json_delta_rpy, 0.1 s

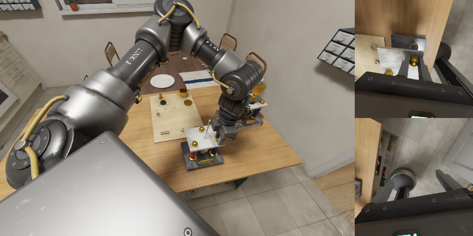R 527 -352 265, 0 0 -100, 0 -100 0, 110. L 463 126 157, 0 0 -100, -70 -71 0, 22. Base. Head 41 48. Camera 110 52 638, 51 44 -74, 65 -76 0

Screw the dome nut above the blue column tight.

{"left": {"rotation": {"roll": 0.0, "pitch": 0.0, "yaw": -13.0}, "grip": 0.12}}
